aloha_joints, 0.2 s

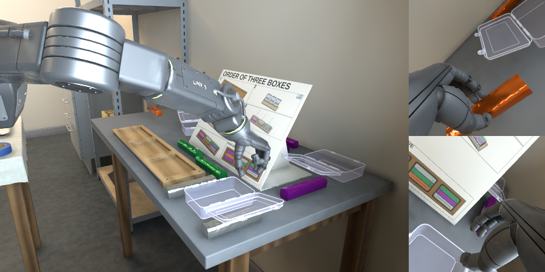R joints 100 56 -121 89 71 -36 42, 608 -317 81, -1 0 -100, 100 8 -1, 32, tips 13 17 104, 20 62 105, 5 62 105, -9 34 55, -18 32 50. L joints 99 70 -118 88 72 -38 36, 571 437 82, -1 -1 -100, -99 -11 1, 22, tips 13 -22 104, 20 -56 106, 6 -57 105, -8 -35 48, -18 -35 43. Torso joints 688. Base. Camera 246 -887 391, 37 87 -32, 92 -39 -1
[1.735, 1.222, -2.068, 1.535, 1.265, -0.662, 0.628, 0.27, 0.013, -0.022, 0.104, 0.020, -0.056, 0.106, 0.006, -0.057, 0.105, -0.008, -0.035, 0.048, -0.018, -0.035, 0.043, 1.748, 0.974, -2.113, 1.556, 1.231, -0.636, 0.742, 0.40, 0.013, 0.017, 0.104, 0.020, 0.062, 0.105, 0.005, 0.062, 0.105, -0.009, 0.034, 0.055, -0.018, 0.032, 0.050, 0.688, 0.000, 0.000, 0.000]

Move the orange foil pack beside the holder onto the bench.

[1.662, 1.226, -2.034, 1.311, 1.519, -0.586, 0.290, 0.09, 0.014, -0.036, 0.100, 0.019, -0.047, 0.103, 0.005, -0.051, 0.103, -0.008, -0.035, 0.047, -0.018, -0.035, 0.043, 1.748, 0.973, -2.113, 1.555, 1.231, -0.636, 0.741, 0.41, 0.013, 0.017, 0.104, 0.020, 0.062, 0.105, 0.005, 0.062, 0.105, -0.009, 0.034, 0.055, -0.018, 0.033, 0.050, 0.688, 0.000, 0.000, 0.000]
